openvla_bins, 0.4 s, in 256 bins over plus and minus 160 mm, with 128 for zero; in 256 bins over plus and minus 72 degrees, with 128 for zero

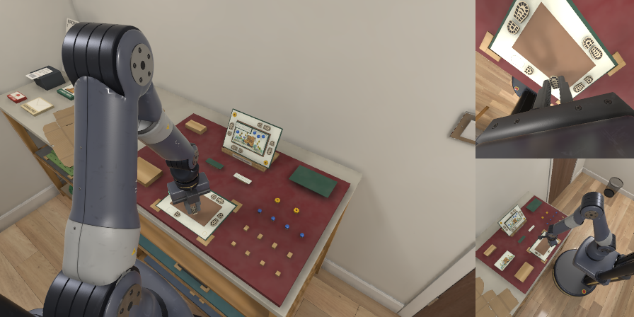R -137 154 854, 2 72 69, 92 -29 28, 18. Base. Camera 764, -1 -72 -69

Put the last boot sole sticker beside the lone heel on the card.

70 123 146 127 94 96 31 128 128 128
